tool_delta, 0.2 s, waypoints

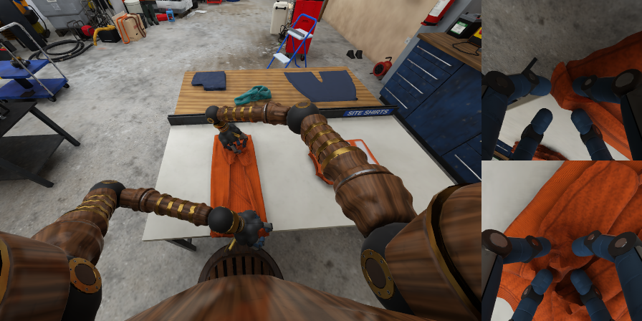R -11 763 632, 42 91 4, -90 42 -8, 42, tips 0 -31 179, 30 0 179, 0 30 179, -30 0 179. L 89 766 150, 54 84 4, -84 54 -7, 42, tips 0 31 179, 30 0 178, 0 -30 179, -31 0 179. Base. Head -5 55. Camera 806, 0 82 57, 100 0 0

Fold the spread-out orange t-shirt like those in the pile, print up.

R500499491498500500499t500502500i500500500m500500500r500500500 L498497490496500500499t500499500i500500500m500500500r501500500 B500500500 E499500
